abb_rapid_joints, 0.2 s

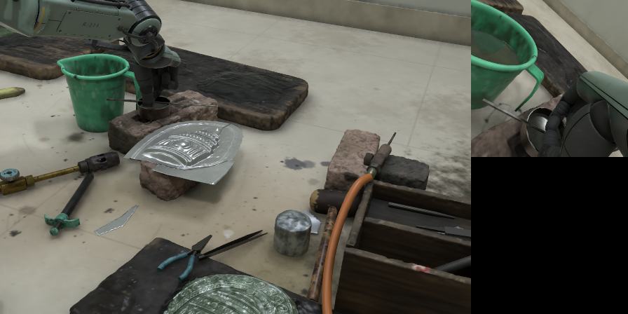R joints 15 44 29 27 -39 -43, 809 -121 99, 5 1 -100, 98 19 5, 0, tips 22 46 129, 25 63 130, 8 53 79, -13 50 69. Torso joints 10. Camera -192 -706 628, 81 31 -50, 38 -92 5
MoveAbsJ [15.4,43.7,29.2,27.1,-39.1,-42.6], vmax, fine, tool0;
g_MoveTo 0.0;
Set_thumb [22.4,46.2,128.8];
Set_index [25.1,63.5,130.2];
Set_middle [8.2,53.2,78.6];
Set_ring [-13.4,49.8,69.4];
Set_torso [9.9];

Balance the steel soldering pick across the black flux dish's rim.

MoveAbsJ [15.4,44.1,28.0,27.6,-38.4,-43.3], vmax, fine, tool0;
g_MoveTo 0.5;
Set_thumb [23.2,50.4,126.8];
Set_index [26.1,59.8,128.3];
Set_middle [8.2,53.3,78.5];
Set_ring [-13.4,49.8,69.3];
